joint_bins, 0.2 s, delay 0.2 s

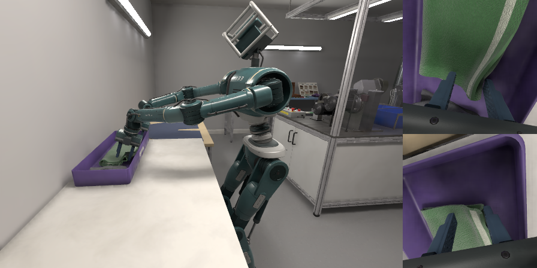R joints 77 25 -89 57 71 -64 127, 661 -199 890, 33 0 -94, -94 1 -33, 44. L joints 76 4 -85 42 64 -67 -48, 666 61 891, 34 0 -94, -94 1 -34, 44. Torso joints 432. Base. Camera 413 964 1276, -13 -95 -30, -99 13 1

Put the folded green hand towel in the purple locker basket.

134 131 130 135 129 120 129 101 136 132 124 136 135 122 131 103 129 128 128 128
